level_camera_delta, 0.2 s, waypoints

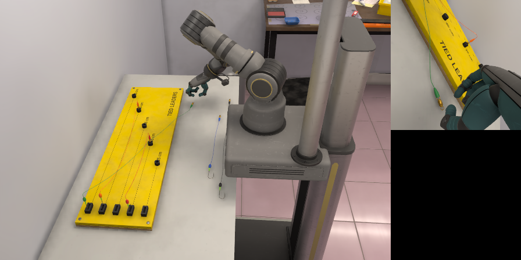R -32 893 1333, -10 98 15, -99 -8 -12, 7, tips 15 25 90, 15 54 91, 5 37 62. Base. Camera 935, -3 63 78, 100 4 0

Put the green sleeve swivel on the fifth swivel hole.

R503504500490536495501t500500500i500499500m500500500 B500500500
